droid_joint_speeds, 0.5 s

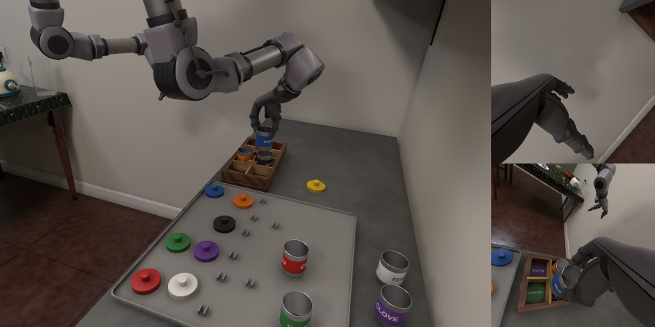R joints 4 11 96 48 -96 -81, 400 -233 163, 0 0 -100, 4 100 0, 42, tips 14 18 124, 23 75 125, 5 75 125, -12 42 56, -28 39 51. L joints -5 12 95 152 55 -158, 454 349 131, 1 46 -89, -96 -25 -14, 96, tips 15 12 123, 26 -105 124, 5 -106 125, -16 -106 122, -40 -102 103. Torso joints 702. Base. Camera -246 -786 503, 64 61 -47, 71 -70 5

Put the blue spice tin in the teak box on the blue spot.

[0.22, -0.52, -0.27, -0.54, 0.18, 0.16, 0.72, 0.000, 0.000, 0.000, 0.000, 0.000, 0.000, 0.000, 0.000, 0.000, 0.000, 0.000, 0.000, 0.000, 0.000, 0.000, 0.00, 0.00, 0.00, 0.00, 0.00, 0.00, 0.00, 0.000, 0.000, 0.000, 0.000, 0.000, 0.000, 0.000, 0.000, 0.000, 0.000, 0.000, 0.000, 0.000, 0.000, 0.000, 0.000, 0.000, 0.000, 0.000]
